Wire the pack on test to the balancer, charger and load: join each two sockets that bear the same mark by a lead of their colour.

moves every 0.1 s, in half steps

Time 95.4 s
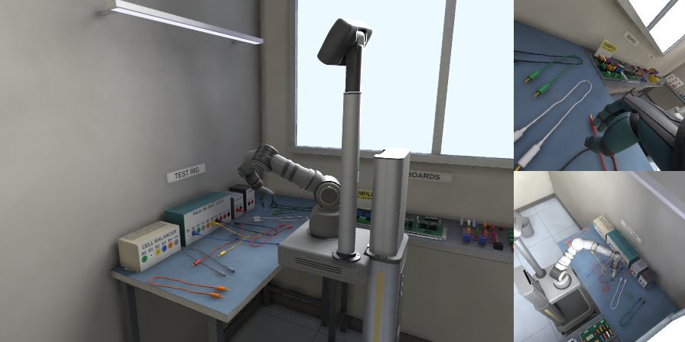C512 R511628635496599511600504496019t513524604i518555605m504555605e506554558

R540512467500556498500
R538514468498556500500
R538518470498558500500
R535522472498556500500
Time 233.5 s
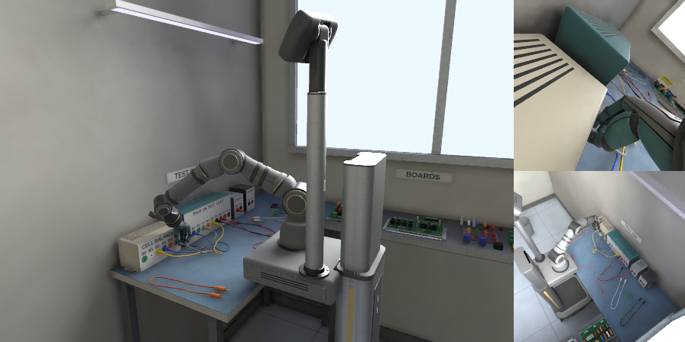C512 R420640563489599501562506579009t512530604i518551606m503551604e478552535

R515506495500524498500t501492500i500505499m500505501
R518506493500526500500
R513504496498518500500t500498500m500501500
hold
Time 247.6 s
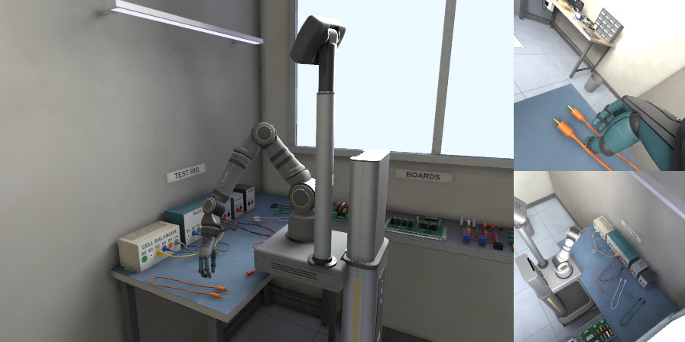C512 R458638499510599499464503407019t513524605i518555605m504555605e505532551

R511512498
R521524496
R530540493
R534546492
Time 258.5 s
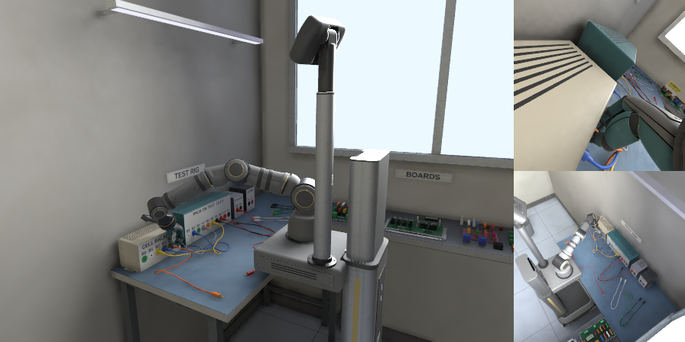C512 R414640557488599501553506585005t511532604i515550605m503549605e480564546

hold
R504500499
Rt501526487i497482492
Rt500520491i497487495m500493497
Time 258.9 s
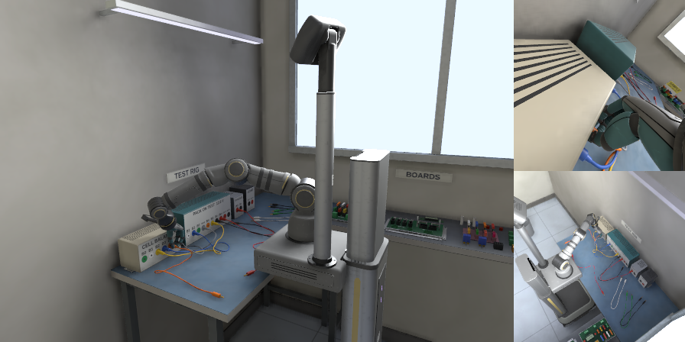C512 R414640557488599501553506585005t512532604i518550606m504549605e480564546

R502500500t500507498i500495499m500498499
R502498500t501499500i504500500m500501500
R504496499t500499500i502501500m500501500
R507494497t500499500i501502500m500502500
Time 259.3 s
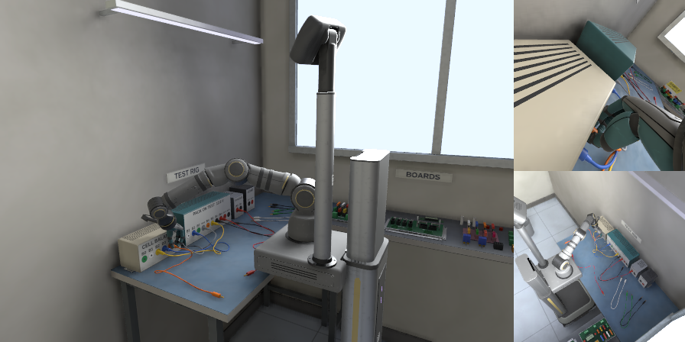C512 R415640557488599501553506585009t512529605i519552606m504550606e481564546

R513482494t500498500i501502500m500502500e506482509
R520472491t500494500i501505500m500505500
R538464480t500494500i499504500
R556468471498498502500i499502500
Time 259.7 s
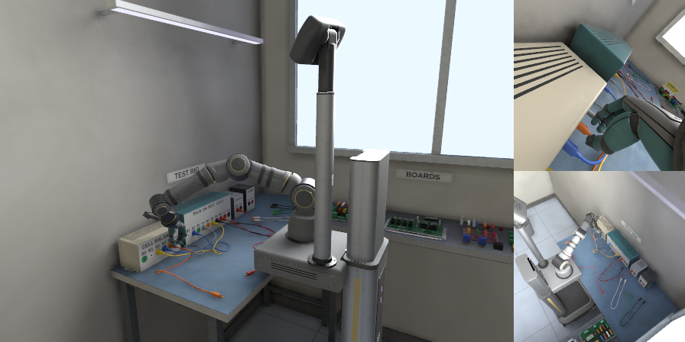C512 R417637556488599501552506585015t512526605i520555606m504553606e483559548

R560474470i498500500
R551482477
R531490485498500500500
Ri500499499
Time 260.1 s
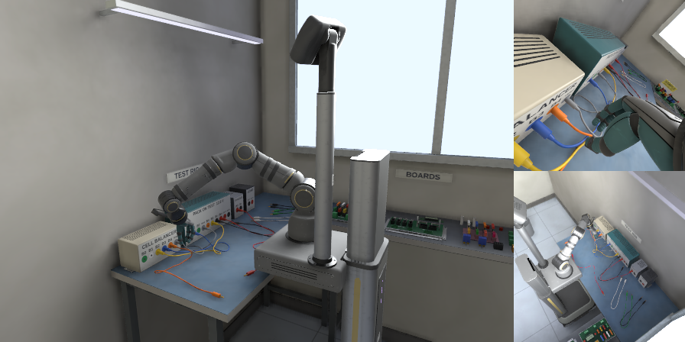C512 R427633550487599500552507585020t512523605i518556606m504555606e488549548

hold
hold
hold
R503492496500490500500
R506484489500480500500
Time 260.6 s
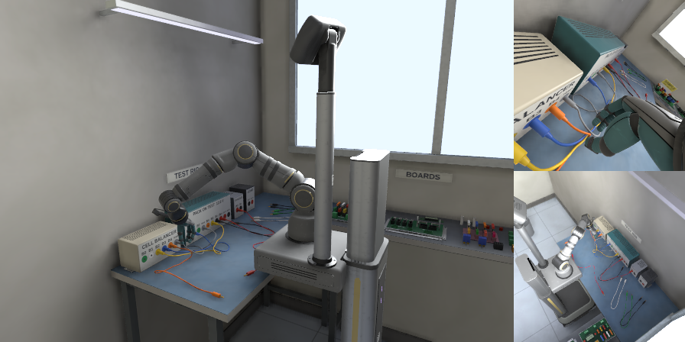C512 R427632550487599499551507586019t512523605i518555605m504555606e488548549

R512480480500464500500
R515482472500452500500e528462503
R518486467500442500500e532460504
R518488465500440500500
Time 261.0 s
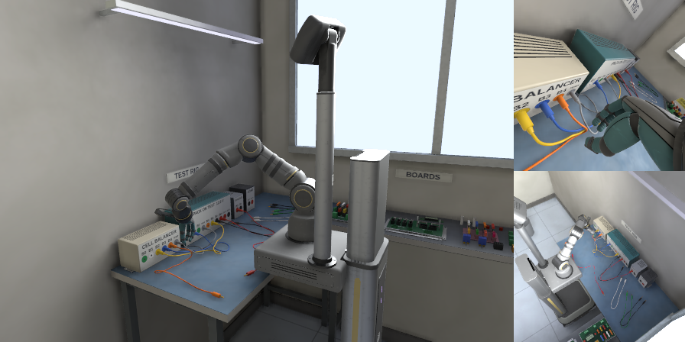C512 R429630546488599497531507595019t512523605i518555605m504555606e493542549

R519490463500440500500
R519492463500440500500
R519494463500440500500
R519494461500440500500
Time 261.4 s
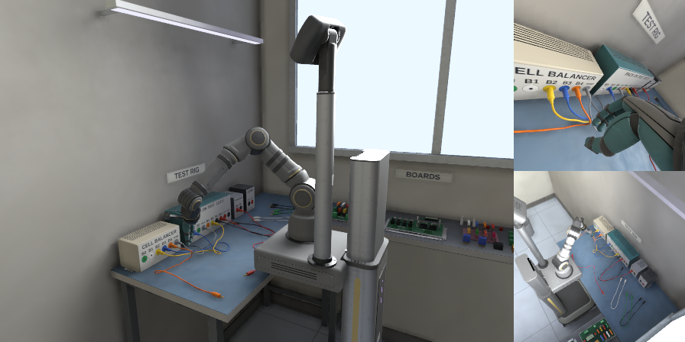C512 R433628538490599492490507599019t512523605i518555605m504555606e499535548

R519496463502442500500
R519496463502442500500
R519498461500440500500e533476500
R519496461500440500500e534478502
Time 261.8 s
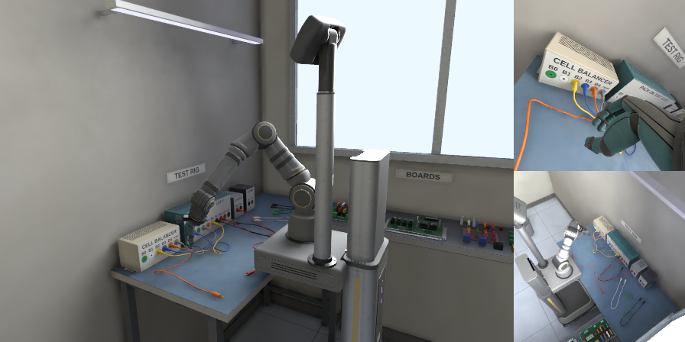C512 R436628531493599490455506589019t512523605i518555605m504555606e505530546

R521498461500440500500
R519498461500440500500
R519500461500440500500
R519500463500440500500
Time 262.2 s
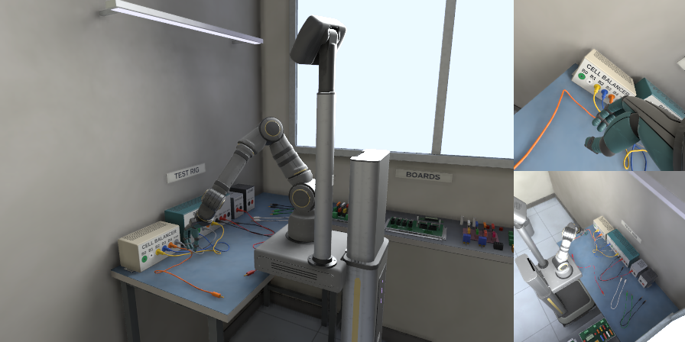C512 R439627525496599489429505570019t512523605i518555605m504555606e510527546

R519500463500442502500
R519500461500442502500
R517502460500440502500
R517502460500440500500
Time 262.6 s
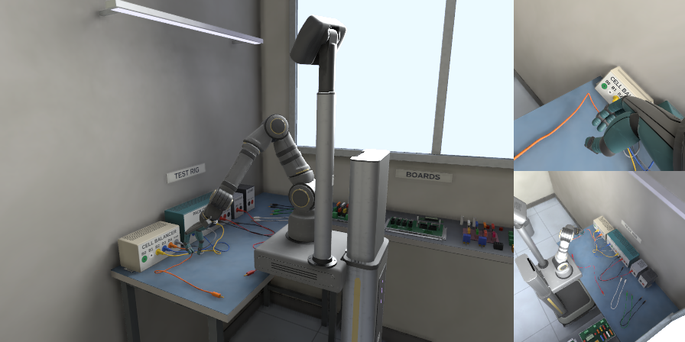C512 R443628516500599489407504536020t512523605i518555605m504555606e515524545

R519504463500440500500
R519504463498442500500
R519504463498442500500e502500513
R517504462498440502500
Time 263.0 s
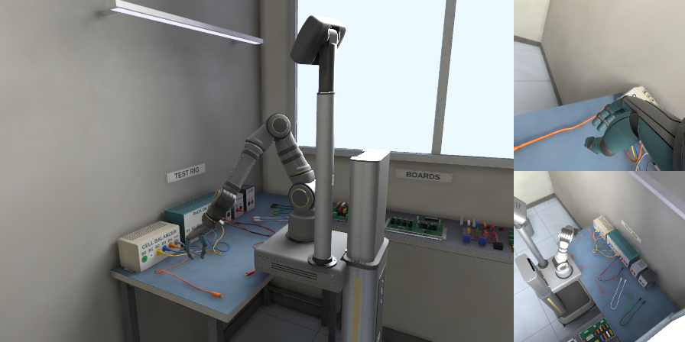C512 R446629509504599489400504501020t512523605i518555605m504555606e516524546

R517504462500440502500
R519508463500440500500
R518510465500444500500e484510509
R516510466500448500500e469530558
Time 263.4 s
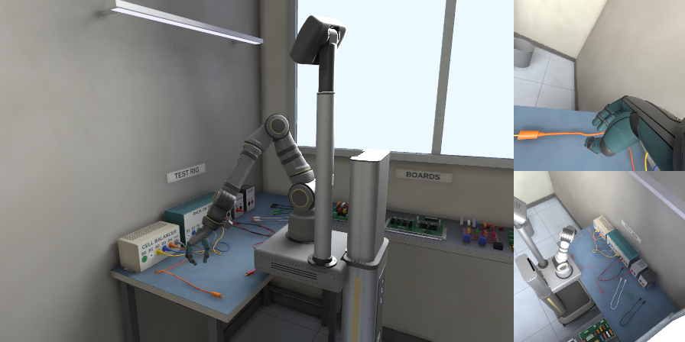C512 R449630503507599491405504469020t512523605i518555605m504555606e515525547

R513508470498448500500e457558606
R513508470498444500500e453584630
R514508468498440502500e452602621
R516512466498438502500e453612603
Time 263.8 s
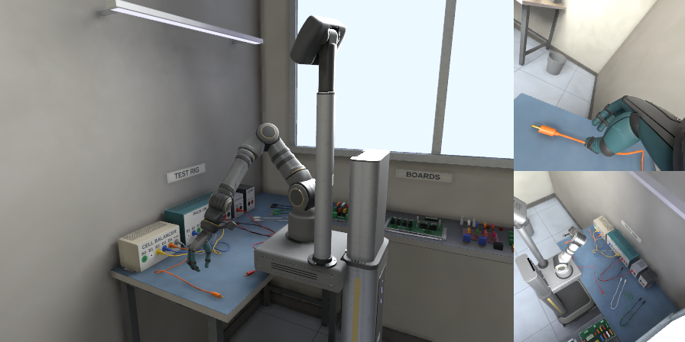C512 R452632497510599494423504436020t512523605i518555605m504555606e507537566

R514514468500440502500e455612579
R513520472500440502500
R512522478500448502500
R509520485498458502500
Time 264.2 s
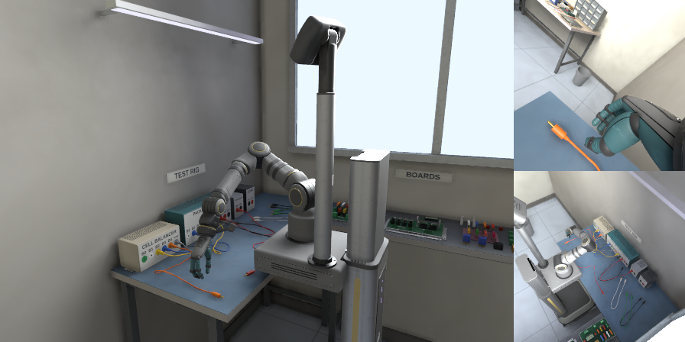C512 R454634492510599497447503415020t512523605i518555605m504555606e499556577

R505516493500472500500
R503512496500482500500
R502508498500490500500
hold
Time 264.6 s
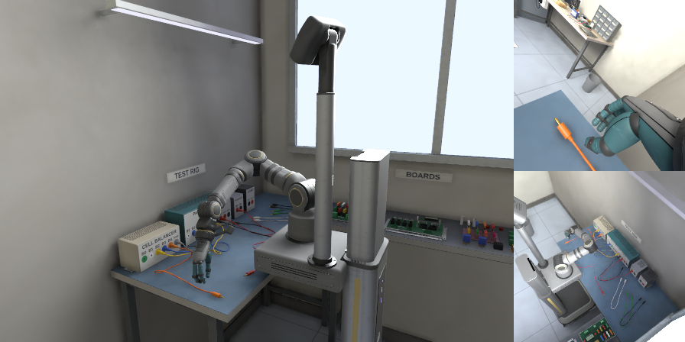C512 R455637490511599498462502407020t512523605i518555605m504555606e497563578

hold
hold
R512510500500512500500
R527522499500522500500
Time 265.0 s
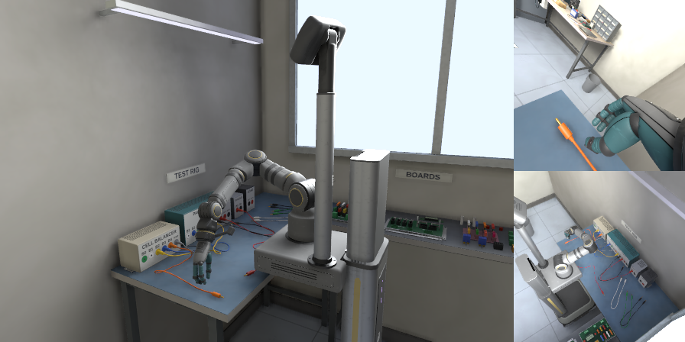C512 R456639490511599498460502409020t512523605i518555605m504555606e497562578

R535538496502528500500
R535544496500526500500e497422438
R525542498500518500500e492440440
R514538500e488468453
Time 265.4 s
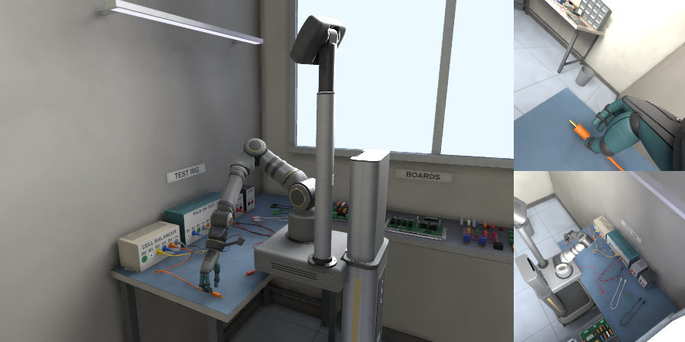C512 R462646489510599497447503415020t512523605i518555605m504555606e497550569

R504534501e484496473
R500530502e484512489
R500520502e489512496
hold
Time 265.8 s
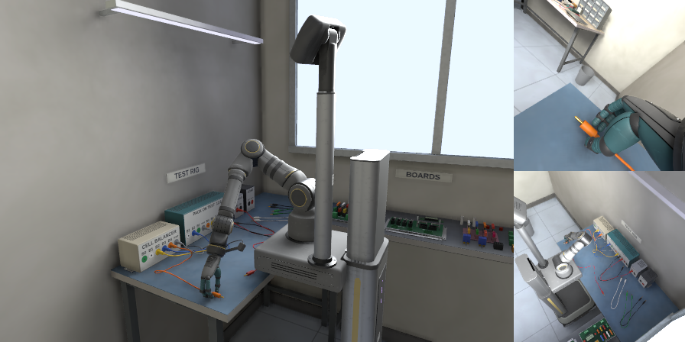C512 R462650489510599496447502415019t512523605i518555605m504554604e494550566

Rm499501501
hold
hold
Rt501505500i500496500m500497501
hold
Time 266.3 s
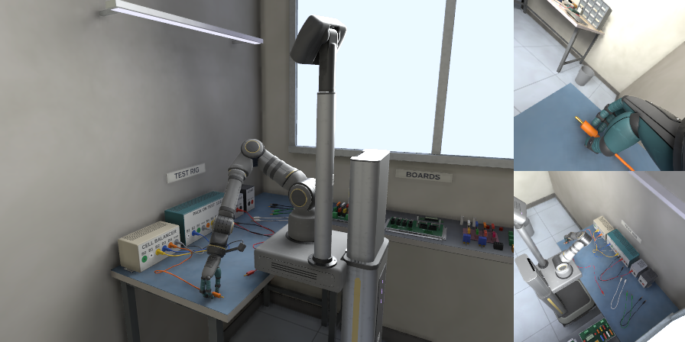C512 R462650489510599496447502415018t512524605i518555605m503554604e494550566

Rt500505500
Rt500505500i500496500m500497501
Rt500500499i500496500m500496501
Rt500499500i500501500
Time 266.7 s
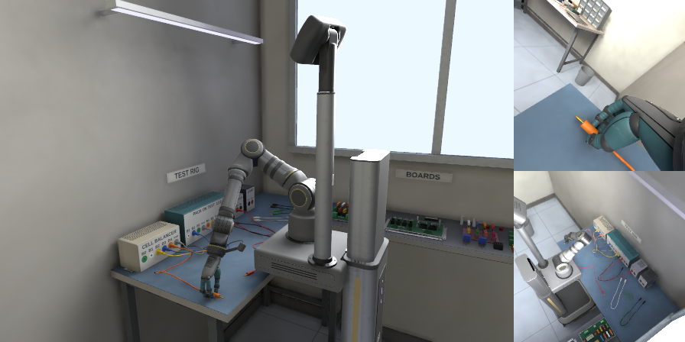C512 R462650489509599496447502415012t513528605i518551605m503553605e494550566

hold
Rm500495500
hold
hold
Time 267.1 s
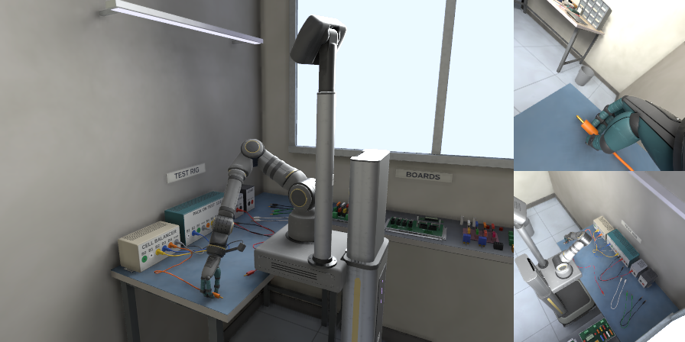C512 R462650489509599496447502415012t512527605i518552605m504550605e494550566

Rm500496501
hold
Rm500496501
Rm500495500
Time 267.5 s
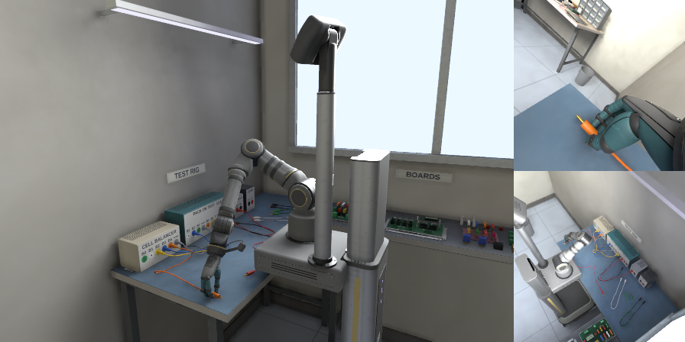C512 R462650489509599496447502415011t512527605i518553605m503548605e494550566

Rt500502500m500499500
Rt501509497i499495499m500498499
R501508506500502498500t502517494i499491497m500497498
Rt502521492i499488496m500494498
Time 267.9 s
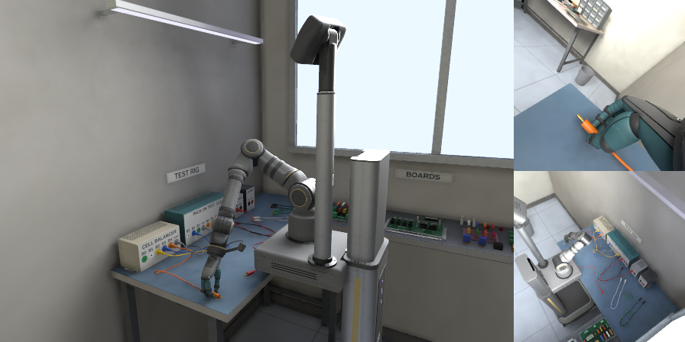C512 R462650489510599496447502415008t513530604i518551605m503548604e494550566

R494498509t502518493m500493498
R480480511502504498500
R463460524503514496500t501517493i499488495
R451440538505530495500t502519492
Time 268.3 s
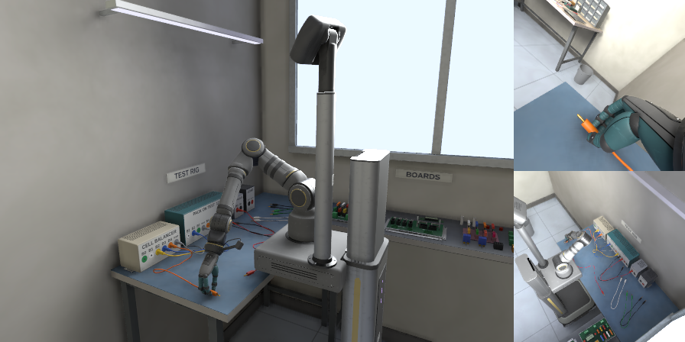C512 R460649490510599497446503416006t513530604i517551605m503547605e496549567

R449436558508546491500t502516494i500490496
R452442567510554490500t501513495i500492497m501495498
R461454572508558489500
R466464575508558489500
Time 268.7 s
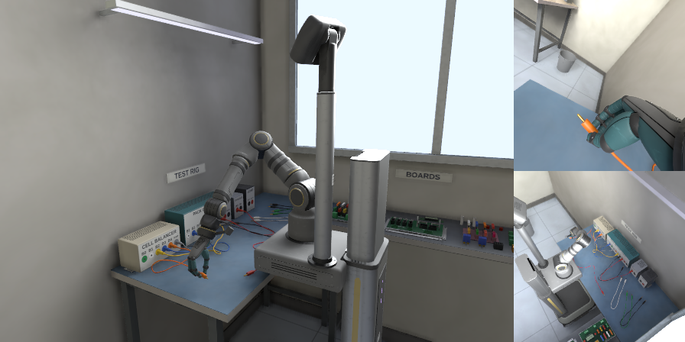C512 R450637501515599498423511437006t513530604i517551605m503547605e503541568

R474472579506558489500
R478476579506558489500
R482480580504558489500
R484484580502558488500
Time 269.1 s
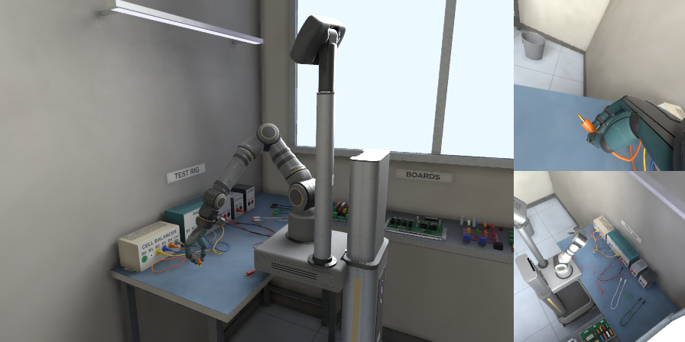C512 R446633515521598495407518469006t513530604i517551605m503547605e510534565

R486486581502558490500
R488488581500558490500e524482492
R490490581499558492500e521484494
R491492584499560492500e519488495
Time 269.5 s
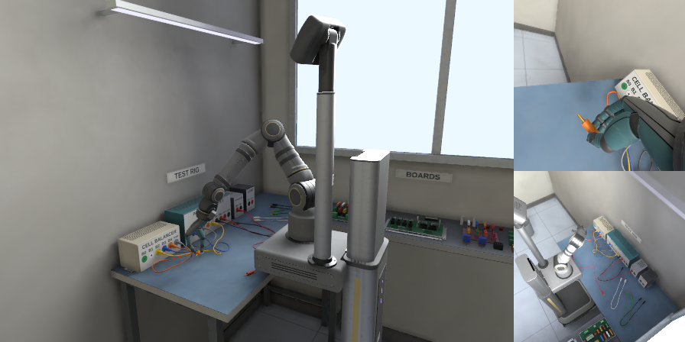C512 R444631528524596486403524503006t513530604i517551605m503547605e514531564

R493494584499560494500
R496494582499558496500
R498496581498558498500
R499496583498560498500
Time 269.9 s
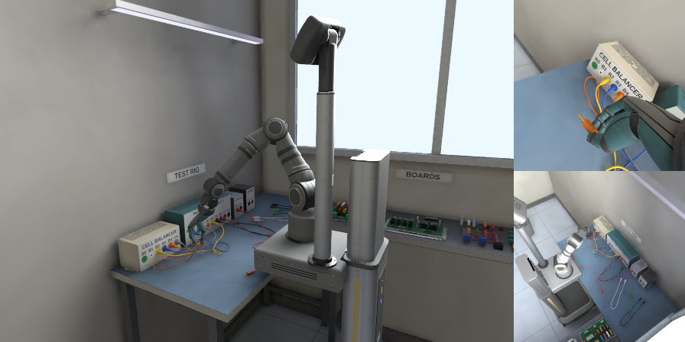C512 R443630542520595477411528537006t513530604i517551605m503548605e517529562

R499498583500560500500
R502500582500560500500
R502500580502558502500
R504502580502558502500
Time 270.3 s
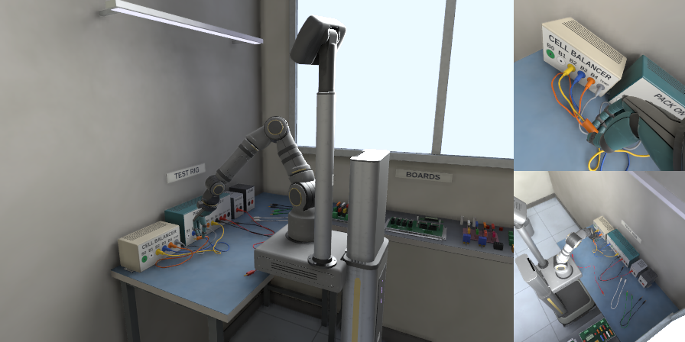C512 R443630557510595471431528566006t513530604i517551605m503548605e518527560

R504502580504558503500e496500497
R506504578506560503500e494502501
R509504577506560503500
R509506575508558503500
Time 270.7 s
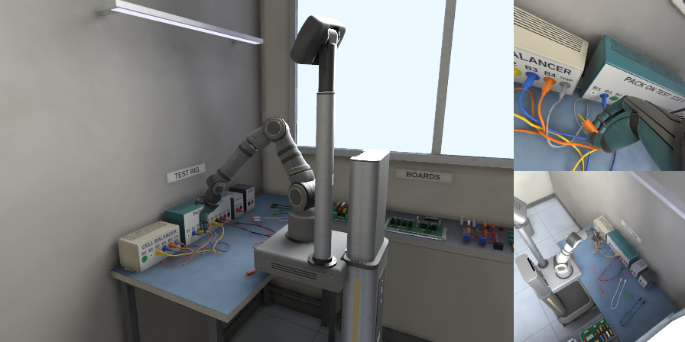C512 R443631570498596472458525587006t513530604i517551605m503548605e517528559

R511508575508558503500
R511510573509558504500
R513512573512558502500
R514512571512558502500
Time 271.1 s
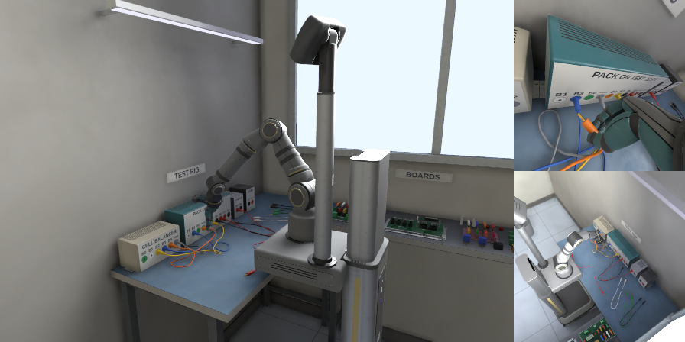C512 R445632584487597479491520598006t513530604i517551605m503547605e514529560

R516514568512558500500
R519516566512558500500
R521518563513558498500t501515495i500490497
R526522559513556496500t502517493i500489496m500494497
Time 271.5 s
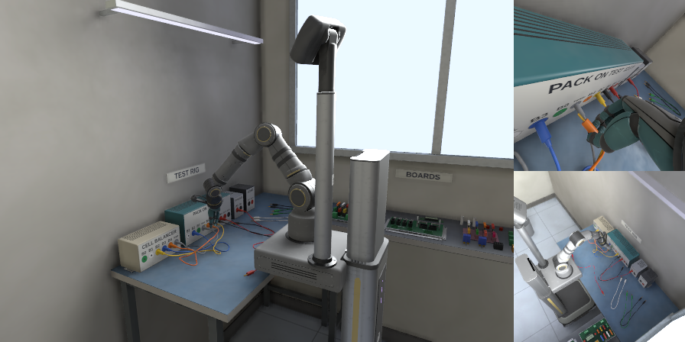C512 R448635596482598492526513596006t513530604i517551605m503547605e509533562

R526522547513550496500t502519493i500488496m500493497
R526522535511540496500
R520518522507528497500
R518514513504518499500t501513495i499491497m501495498e494512511
